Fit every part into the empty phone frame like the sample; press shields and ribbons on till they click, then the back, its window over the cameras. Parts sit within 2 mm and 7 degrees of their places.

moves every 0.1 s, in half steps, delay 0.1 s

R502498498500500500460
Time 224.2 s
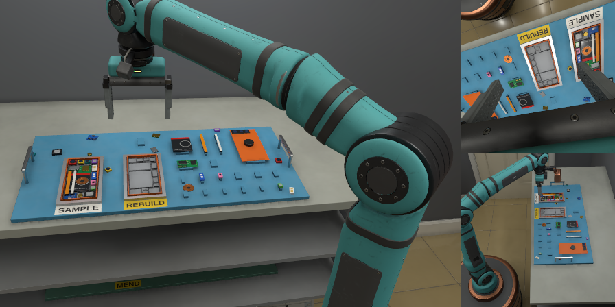C534 R462620456500600500401500486110

R507508505500490500460
R516526516500474500460
R529550535500450500460
R539572550500430500500
R548586561500418500500
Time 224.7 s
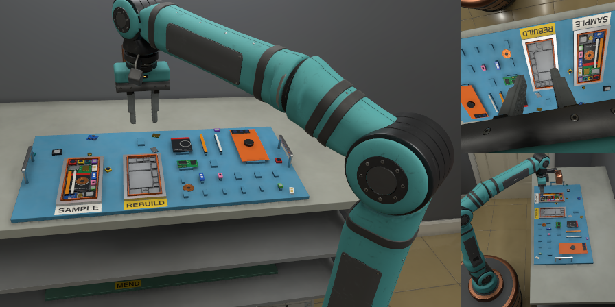C534 R465627461500600500407500463036

R550592563502412501500
R552594563502410501500
R551594562502410501500
R551594563500410500500
R549594566500410500500
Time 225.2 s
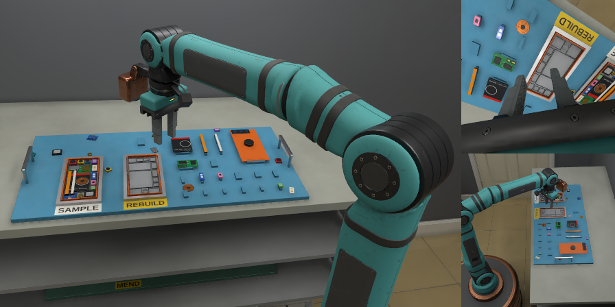C534 R475648475500600500449500414036

R550592565500408500500
R550592566501410502500
R547584558502418499500
R538570547502432500500
R526546532502452500500
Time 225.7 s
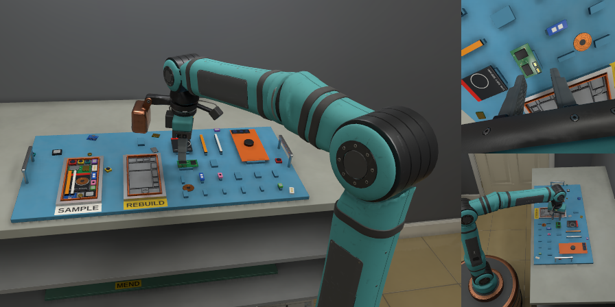C534 R485667488500600500509500400036

R515524515
hold
hold
hold
R502496500500500500500
hold
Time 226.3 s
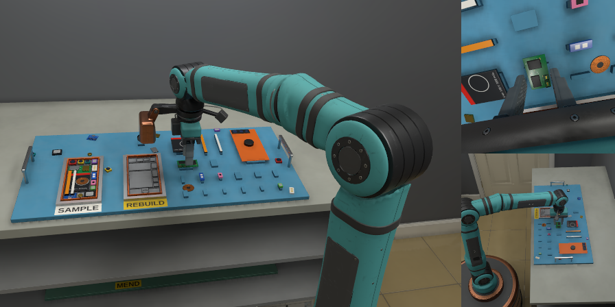C534 R487671490500600500520500402036

R502500498
R502510498
R502518498
R500520500
R500514500
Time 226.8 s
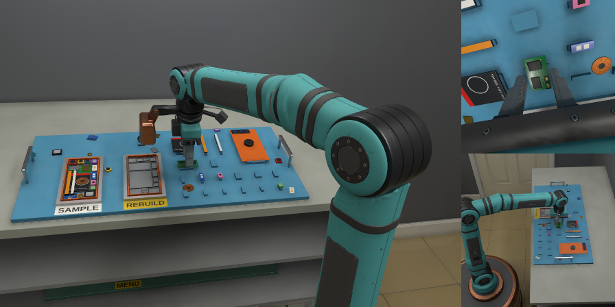C534 R487673490500600500521500402036

hold
hold
R503498496500500500495
hold
hold
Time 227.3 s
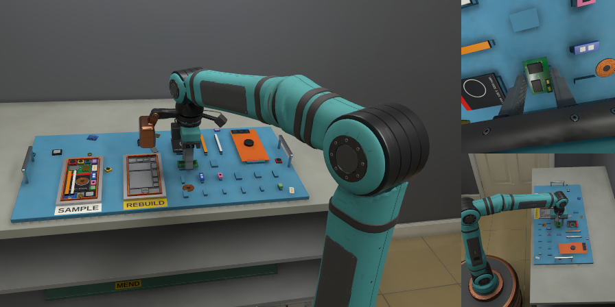C534 R487674490500600500520500402032

R502498498
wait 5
R505496497
hold
hold
hold
R500496498
R500486498
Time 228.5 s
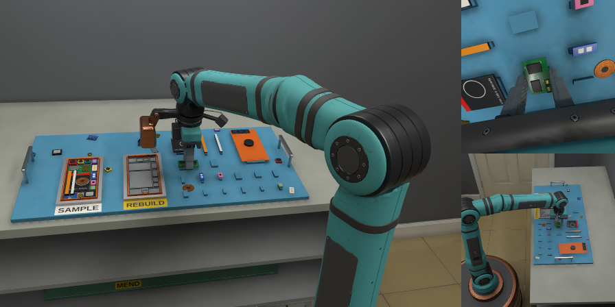C534 R487674490500600500520500402032

R498474498
R480466496
R455468493
R423476488
R400486481
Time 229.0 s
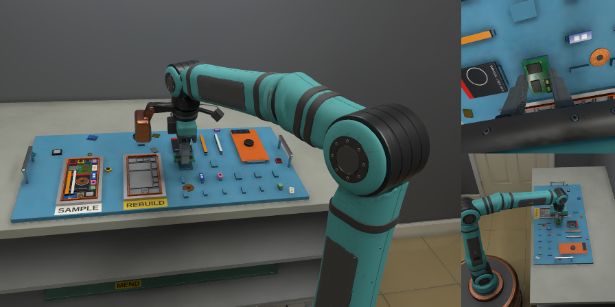C534 R481669489500600500520500402032

R386494478
R384502478
R400508481
R421516486
R453516490
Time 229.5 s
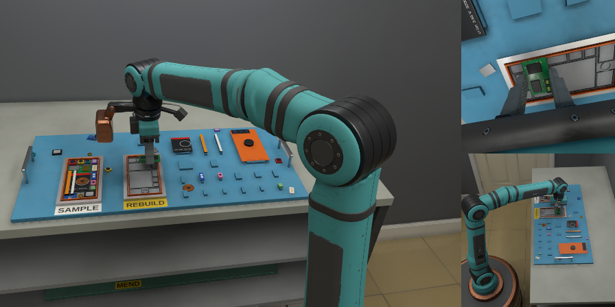C534 R458670485501600500520500402032

R478512495
hold
hold
hold
hold
R500506498
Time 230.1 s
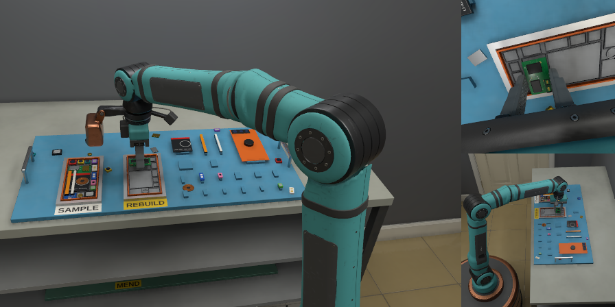C534 R455672485500600500520500402032

R500514498
R500518500
R502512500
hold
R502500498
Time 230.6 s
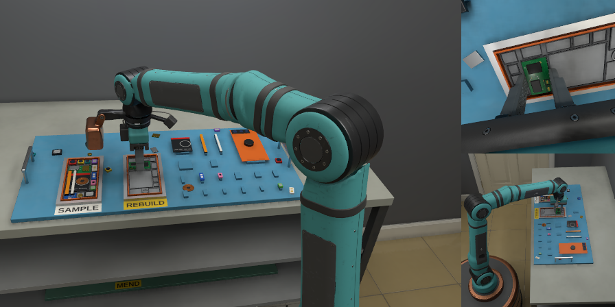C534 R455675485500600500520500402032

hold
hold
R500498498500502500503
hold
hold
R502498498
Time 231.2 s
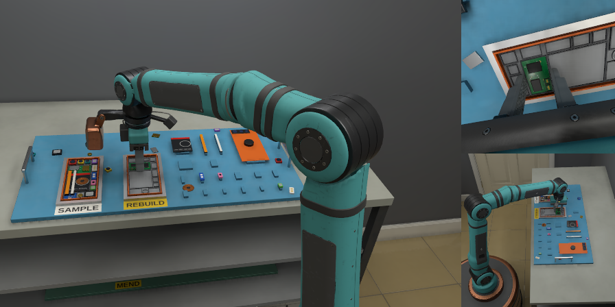C534 R455675485500600500520500402035

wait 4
R502482498
R507468497
R528460493
R559466489500504500497
R597474483500508500500
R624480480500510500500
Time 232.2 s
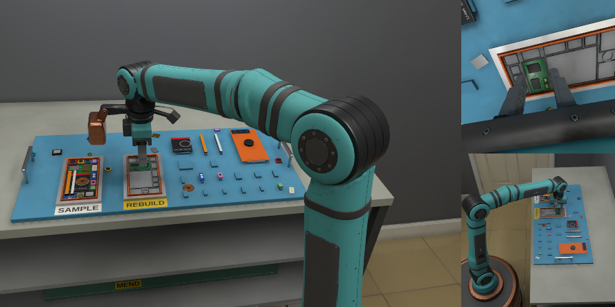C534 R460669484500600500519500402032

R640486477500512500500
R646490475500512500500
R648494473500512500500
R648496475500512500500
R650496474500512498500
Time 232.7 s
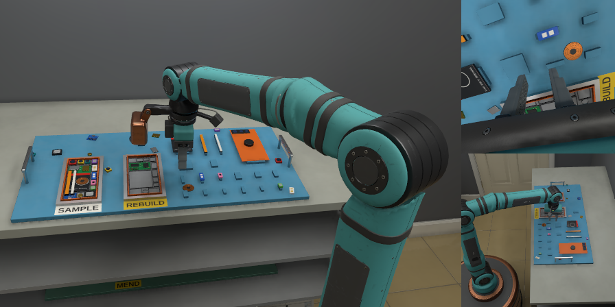C534 R490667479499600500510500401032

R649498476500512498500
R648500475500512498500
R648502475500514498500
R647504476500514498500
R649504475502512498500
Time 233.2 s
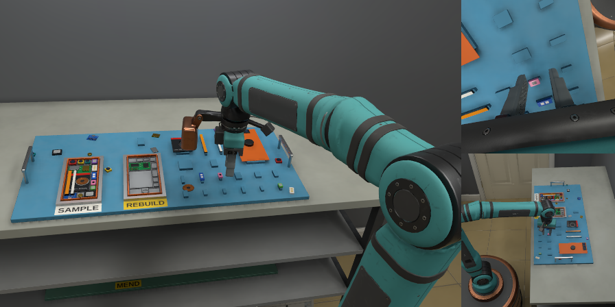C534 R521667474499600500501500400032

R648508476502512498500
R646512475500512498500
R625516479500510498500
R601518482500508498500
R561514490
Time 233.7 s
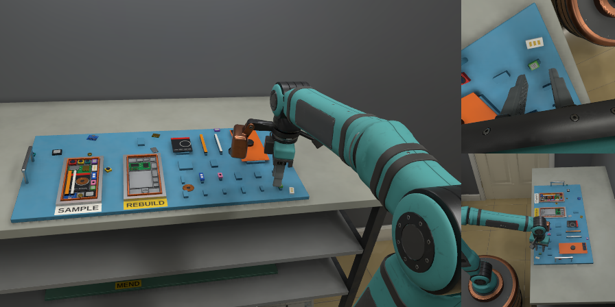C534 R551670470499600500492500400032

hold
hold
hold
hold
hold
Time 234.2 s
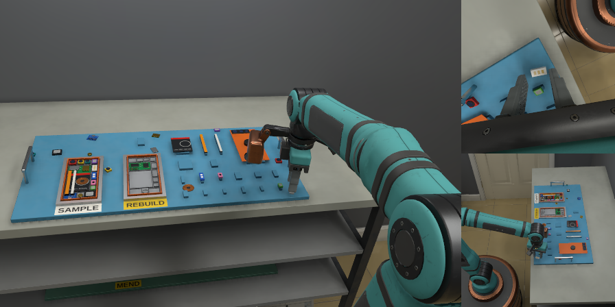C534 R556672469500600500491500400032

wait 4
R500502496
R500508496
R500512496500502500500
R500512496
R500510498
